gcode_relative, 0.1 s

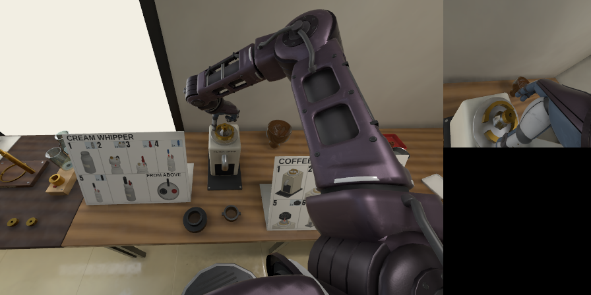R 558 -215 275, 0 0 -100, 28 -96 0, 74, tips 13 -4 104, 19 83 106, 5 83 105, -8 33 55, -18 33 50. Base. Head -22 51. Camera 122 -30 724, 58 -23 -78, -37 -93 0

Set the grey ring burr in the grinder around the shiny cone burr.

G91 G1 X-5.7 Y1.7 Z5.6 A0.1 B0.0 C1.5 S74.0
